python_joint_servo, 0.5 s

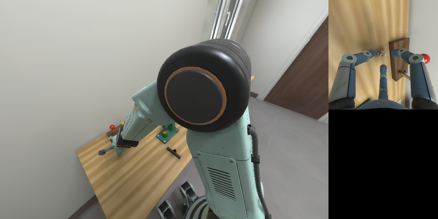R joints -22 10 128 51 -5 -5, 455 184 83, 53 20 -82, 78 -49 39, 43, tips 0 -29 147, 26 15 147, -25 15 147. Torso joints 143. Base. Head -35 42. Camera 52 162 640, 60 -43 -67, -58 -82 0
arm.servo_j([-0.379, 0.179, 2.226, 0.883, -0.093, -0.092])
arm.gripper.move(0.043)
arm.move_thumb(0.000, -0.029, 0.147)
arm.move_index(0.026, 0.015, 0.147)
arm.move_middle(-0.025, 0.015, 0.147)
torso.move(0.143)
base.move(0.000, 0.000, 0.000)
head.move(-0.618, 0.740)

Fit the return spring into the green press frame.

arm.servo_j([-0.287, 0.305, 1.894, 0.331, 0.439, 0.190])
head.move(-0.616, 0.740)
